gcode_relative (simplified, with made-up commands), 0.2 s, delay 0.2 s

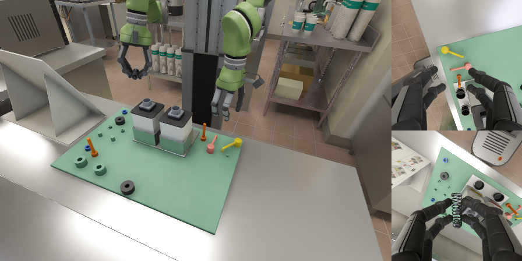R 408 -149 1064, 18 -10 -98, -40 90 -17, 15, tips 18 -15 146, 18 16 146, -18 16 146, -18 -15 146. L 435 177 994, 0 0 -100, 93 -38 0, 59, tips 18 29 147, 18 -46 152, -18 -30 147, -18 30 146. Base. Camera 978 198 1353, -75 -17 -64, -25 97 4

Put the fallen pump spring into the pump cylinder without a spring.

T1 G91 G1 X3.0 Y2.9 Z2.3 A-4.1 B-2.4 C6.6 S0.8
T2 G91 G1 X0.0 Y0.0 Z0.0 A0.0 B0.0 C0.0 S58.9
